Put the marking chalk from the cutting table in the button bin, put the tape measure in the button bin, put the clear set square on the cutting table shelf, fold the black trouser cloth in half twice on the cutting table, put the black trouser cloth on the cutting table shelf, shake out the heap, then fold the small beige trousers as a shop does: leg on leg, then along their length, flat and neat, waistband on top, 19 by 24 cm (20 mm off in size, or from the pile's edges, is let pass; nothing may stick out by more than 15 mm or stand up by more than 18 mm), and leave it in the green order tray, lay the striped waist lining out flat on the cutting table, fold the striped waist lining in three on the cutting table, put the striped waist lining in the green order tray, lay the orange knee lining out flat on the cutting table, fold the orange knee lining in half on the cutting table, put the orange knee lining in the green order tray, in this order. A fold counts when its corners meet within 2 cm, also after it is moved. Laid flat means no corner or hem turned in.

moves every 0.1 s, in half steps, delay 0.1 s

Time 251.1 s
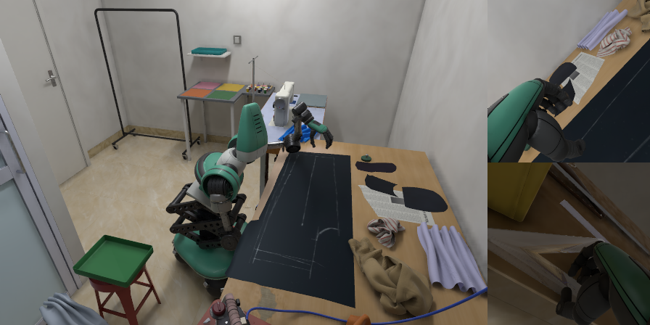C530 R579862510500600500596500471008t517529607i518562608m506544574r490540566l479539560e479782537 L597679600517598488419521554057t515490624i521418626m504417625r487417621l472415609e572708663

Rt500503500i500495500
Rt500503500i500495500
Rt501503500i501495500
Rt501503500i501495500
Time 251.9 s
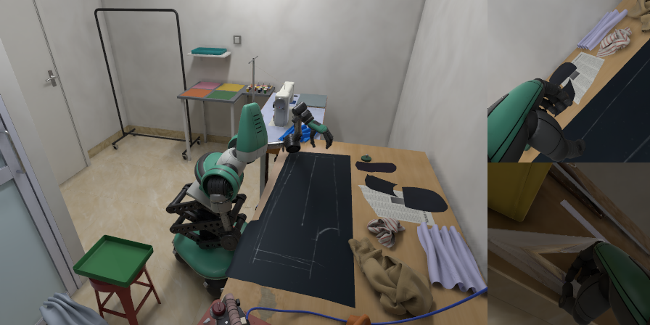C530 R579861510500600500596500471000t518536607i519553608m506544574r490540566l479539560e479782537 L597679600517598489419521554057t515490624i521418626m504417625r487417621l472415609e572708663

R489444495t498485501i497518499
R483436494t498489501i498512500
R471440493500498498500t499493500
R459448492500496496500
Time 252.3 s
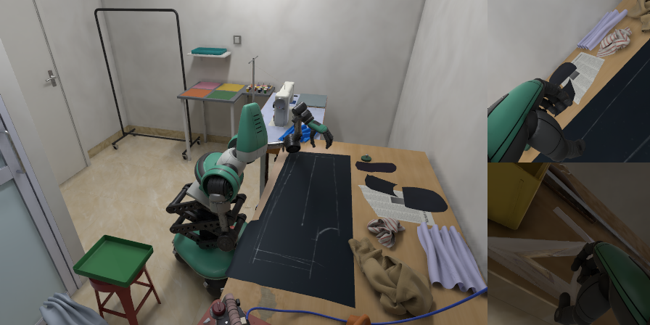C530 R577853509500600500596500471023t517521607i517574607m506544574r490540566l479539560e473783536 L597679600517598488419521554057t515490624i521418626m504417625r487417621l472415609e572708663

R449454491500494496500
R443458490498494496500
R441460490498496496500
R441460492500496496500
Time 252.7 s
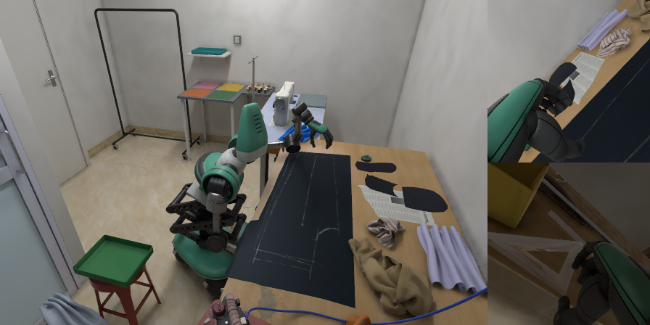C530 R566841507503600499597496474029t516516607i516577608m506544574r490540566l479539560e460782533 L597679600517598488419521554057t515490624i521418626m504417625r487417621l472415609e572708663

R441458492499494494500
R441458490499494494500
R441460490500494496500
R447464492500494496500
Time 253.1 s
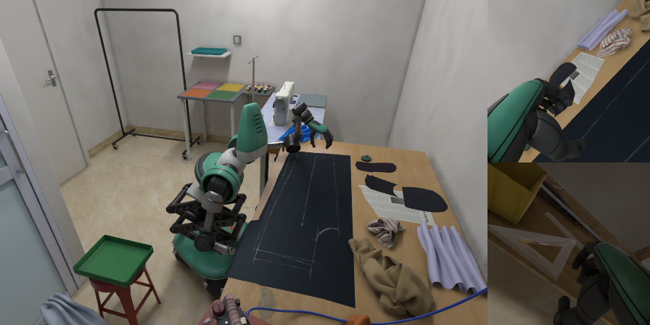C530 R555833506507600498597493477029t516516607i516577608m506544574r490540566l479539560e445778531 L597679600517598488419521554057t515490624i521418626m504417625r487417621l472415609e572708663

R457470494
R472480497500498498500
R488490497
hold
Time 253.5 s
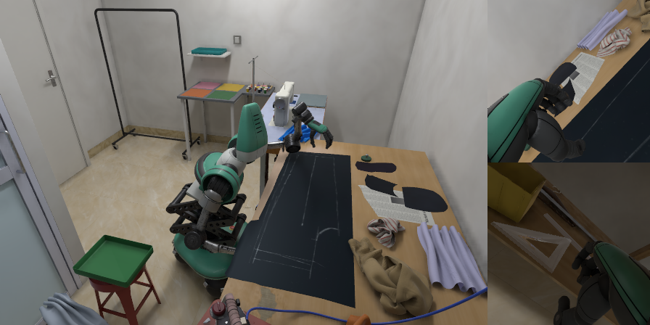C530 R545826504510599498598490481029t516516607i516577608m506544574r490540566l479539560e434773529 L597679600517598488419521554057t515490624i521418626m504417625r487417621l472415609e572708663

R500500500
hold
R494498499500498500500
R479494494500494500500 L500498502e499494508
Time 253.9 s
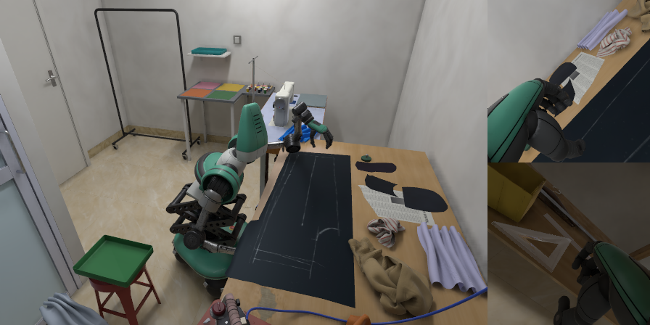C530 R544825504510599498598490481029t516516607i516577608m506544574r490540566l479539560e434773529 L597679600517598489419521554057t515490624i521418626m504417625r487417621l472415609e572708663

R459490488500490500500 L500496504e499490512
R436486483500486500500 L499494508e498490518
R423484478500482500500 L499494510e498490518
R419482476500480500500 L499490510e498488516
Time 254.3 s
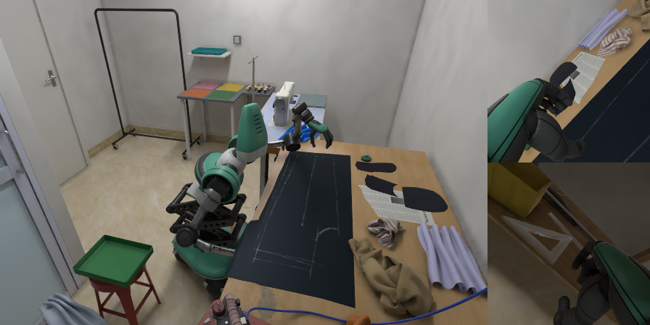C530 R534823501511599499599489489029t516516607i516577608m506544574r490540566l479539560e426766525 L597678601517598489419521554057t515490624i521418626m504417625r487417621l472415609e571707666

R419484478500480500500e443424478 L501494508e498490516
R421482476500480500500e451428489 L501494508e496488519
R419482476500480502500 L501494510e496488519
R419484476500482502500 L499492510e496490519
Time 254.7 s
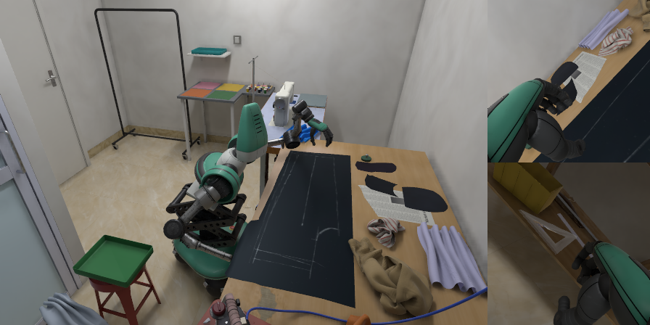C530 R517819496511599500599489504029t516516607i516577608m506544574r490540566l479539560e413750520 L597677602517598489419521554057t515490624i521418626m504417625r487417621l472415609e571704669

R419484476500482502500 L501496510e497492514
R419480476500480500500 L501494508e496488517
R422476482500480500500 L499494508e496488517
R424466488500482502500 L497490508e496488515
